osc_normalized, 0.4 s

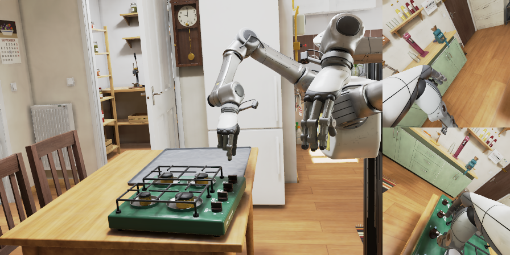R 472 202 188, 0 2 -100, 23 97 2, 32, tips 13 17 134, 16 83 135, 7 48 78, -11 44 70. L 269 711 351, 0 -1 -100, -50 -86 1, 104, tips 9 10 133, 25 -112 135, 6 -113 135, -11 -113 131. Base. Camera 429 1548 539, 13 -98 -18, -99 -12 -8

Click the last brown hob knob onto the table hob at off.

[-0.378, -0.267, 0.170, 0.000, 0.000, 0.000, 0.38, 0.003, 0.007, 0.000, 0.000, 0.000, 0.000, 0.000, 0.001, 0.010, 0.000, 0.000, 0.000, -0.002, -0.001, 0.001, 0.000, 0.000, 0.000, -1.00, 0.000, 0.000, 0.000, 0.000, 0.000, 0.000, 0.000, 0.000, 0.000, 0.000, 0.000, 0.000, 0.000, 0.000, 0.000]
